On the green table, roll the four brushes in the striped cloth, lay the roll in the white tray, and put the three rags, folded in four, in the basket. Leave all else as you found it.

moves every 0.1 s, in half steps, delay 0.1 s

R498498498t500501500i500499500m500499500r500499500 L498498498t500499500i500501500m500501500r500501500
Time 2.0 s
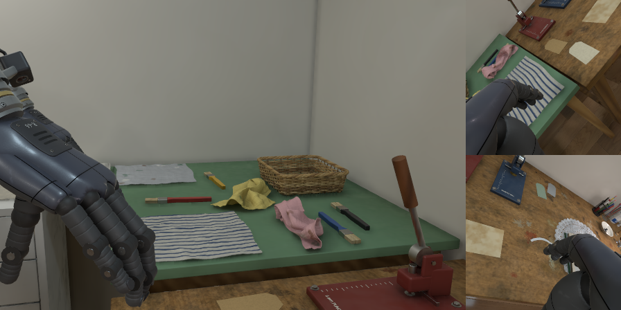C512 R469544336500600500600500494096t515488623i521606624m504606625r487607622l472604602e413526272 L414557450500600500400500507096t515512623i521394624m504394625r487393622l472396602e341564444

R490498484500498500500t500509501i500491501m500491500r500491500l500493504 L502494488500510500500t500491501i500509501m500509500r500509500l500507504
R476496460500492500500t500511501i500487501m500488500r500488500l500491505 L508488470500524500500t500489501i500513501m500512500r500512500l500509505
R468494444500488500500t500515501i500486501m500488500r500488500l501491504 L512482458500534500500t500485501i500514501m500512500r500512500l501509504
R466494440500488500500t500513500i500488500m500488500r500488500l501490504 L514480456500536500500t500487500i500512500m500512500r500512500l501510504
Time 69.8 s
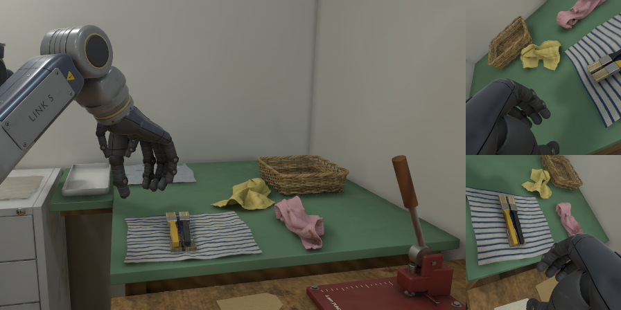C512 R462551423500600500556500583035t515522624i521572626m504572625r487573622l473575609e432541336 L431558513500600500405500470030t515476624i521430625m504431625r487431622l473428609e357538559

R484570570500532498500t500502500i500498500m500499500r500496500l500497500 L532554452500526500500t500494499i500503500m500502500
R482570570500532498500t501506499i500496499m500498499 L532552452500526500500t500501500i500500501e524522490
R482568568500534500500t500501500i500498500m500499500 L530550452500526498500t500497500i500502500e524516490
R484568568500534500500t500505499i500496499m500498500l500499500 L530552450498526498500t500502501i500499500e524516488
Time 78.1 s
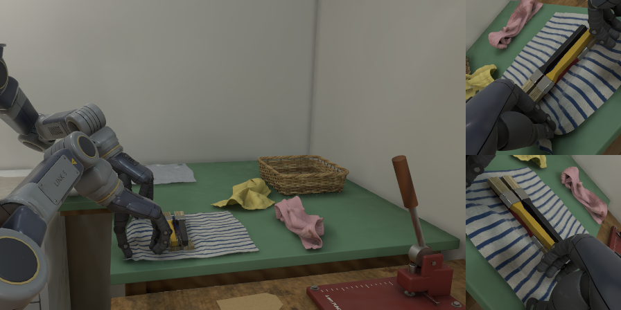C512 R457591452504600503585495553036t515521625i521572625m504573626r487573621l472575609e436560360 L445587494500600500400500503000t514456625i522451625m503452626r487453621l472451610e365552551

hold
Rt501500500
hold
Rt501504500i500496500m500495500r500496500l500495500
Rt501505500m500494500l500494500
Ri500496500m500494500r500496500l500494500
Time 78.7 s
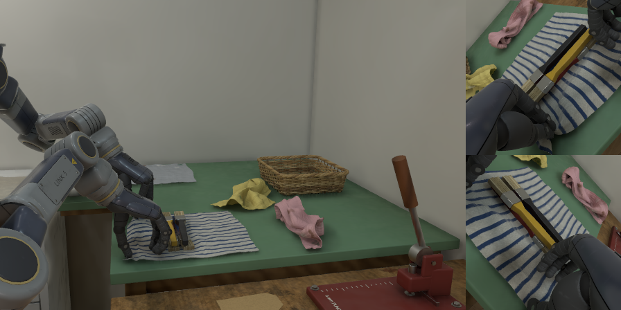C512 R457591452504600502585496553035t514521624i521572625m504572626r487572621l472574609e436560360 L445587494500600500400500503000t514456625i522451625m503452626r487453621l472451610e365552551

Rt501505500i500496500m500494500r500496500l500495500
Rt501505500i500496500m500494500r500496500l500495500
Ri500496500m500494500r500496500l501495500
Rt501505500i500495500m500494500r500496500l501495500
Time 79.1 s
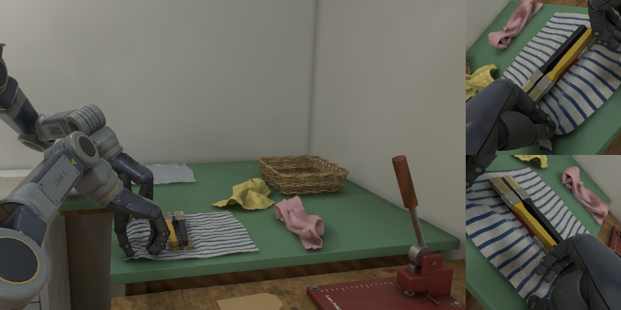C512 R456591452504600502585496553023t515526625i521565625m504563626r487566621l472566609e436560360 L445587494500600500400500503000t514456625i522451625m503452626r487453621l472451610e365552551

Rt500505500m500494500r500496500l500495500
Rt500506500i500495500m500494500r500496500l500496500
Rt500506500i500495500m500494499r500496500l500496500
R500504498t500506500i500495500m500494499r500496500l500495500
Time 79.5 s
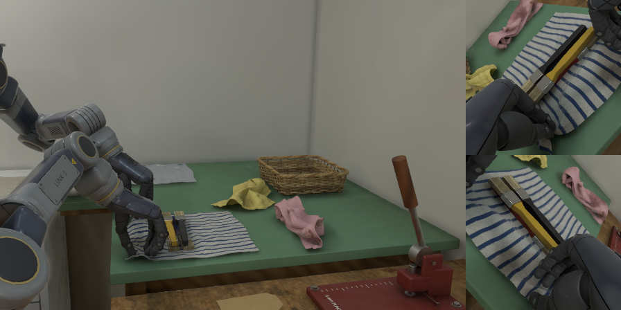C512 R456591452504600502585496553013t515530625i521561625m504556626r487562621l472560609e436560360 L445587494500600500400500503000t514456625i522451625m503452626r487453621l472451610e365552551

Rt500506500i500495500m500494500r500496500
Rt500506500i500495500m500495500r500495500l500495500
Rt500506500i500495500m500495500r500495500l500495500
Rt500507500i500494500r500495500l500495500
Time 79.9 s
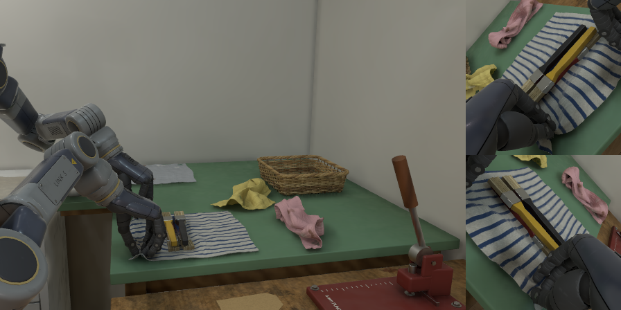C512 R457591452504600503585495553001t515536625i521555626m504550626r487556621l472555609e436560360 L445587494500600500400500503000t514456625i522451625m503452626r487453621l472451610e365552551

Rt501508499i500494499r500495500l500496500
Rt501505499r500494500
Rt502520493i499491497m501494497
Rt504534485i498484493m501490494
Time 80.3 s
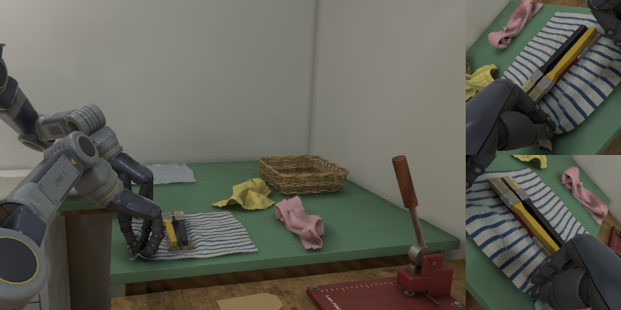C512 R457591452504600503585495553000t514537626i522551626m503549627r487550622l472550609e436560360 L445587494500600500400500503000t514456625i522451625m503452626r487453621l472451610e365552551

Rt506543476i497479489m502487492
Ri498478489
hold
hold
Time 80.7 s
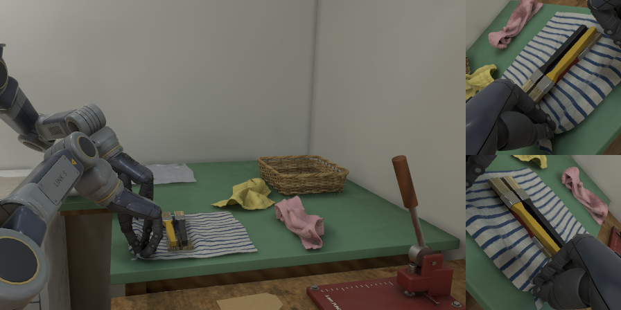C512 R457591452504600503585495553000t514541625i520552626m502548626r487547621l472549609e436560360 L445587494500600500400500503000t514456625i522451625m503452626r487453621l472451610e366552551

hold
R502490500496500504500 L502492500500502502500
R508476500494500510500e528482516 L506486500500502506500
R510468500494500512500e532476518 L508484500500500506500
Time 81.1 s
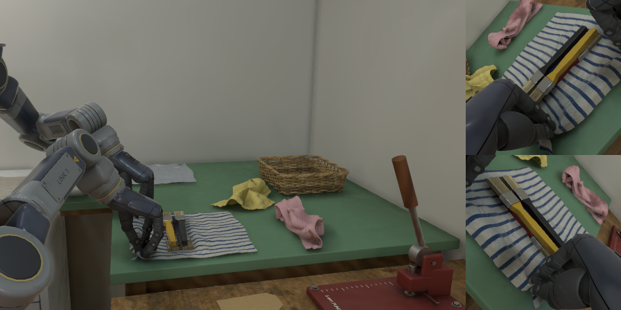C512 R457590452502600501585498553000t515542625i522552626m502548626r487547621l472549609e436560361 L445586494499600500400499504000t514456625i522451625m503452626r487453621l472451610e366551552

R510468500494500510500 L508482500500500506500
R510476500494500510500 L512484502502500510500
R514482502492500512500 L516484502502500512500
R518484502492500512500 L518484502502500514500
